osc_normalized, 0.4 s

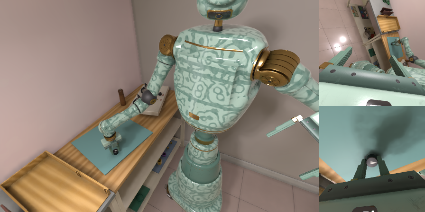R 437 -365 30, 0 0 -100, -99 17 0, 31. L 260 369 464, 53 -52 -67, -31 -85 41, 110. Base. Camera 686 335 842, -56 -59 -58, -70 71 -6

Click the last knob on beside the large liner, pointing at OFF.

[-0.006, -0.007, 0.326, 0.000, 0.000, 0.000, 0.99, 0.000, 0.000, 0.000, 0.000, 0.000, 0.000, -1.00, 0.000, 0.000, 0.000]
